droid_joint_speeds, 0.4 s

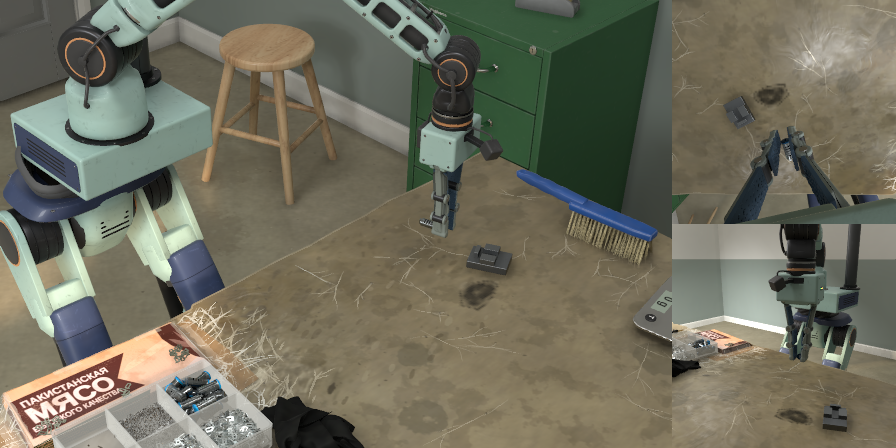R joints -28 45 2 81 -2 54 16, 538 289 134, 0 0 -100, 26 -97 1, 15. Torso joints 347. Camera 1493 -894 1144, -59 58 -56, 70 72 1

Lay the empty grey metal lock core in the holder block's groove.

[-0.23, 0.73, 0.08, -1.22, -0.09, 0.51, -0.11, 0.94, 0.000]
